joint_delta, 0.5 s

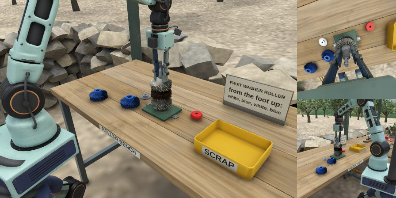R joints 19 23 -4 92 2 66 -12, 493 -195 171, 0 0 -100, -22 -98 0, 32. Torso joints 249. Base. Camera -227 -634 523, 72 51 -48, 55 -83 -5

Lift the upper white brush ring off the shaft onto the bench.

R500494500490500516500489 B500500500
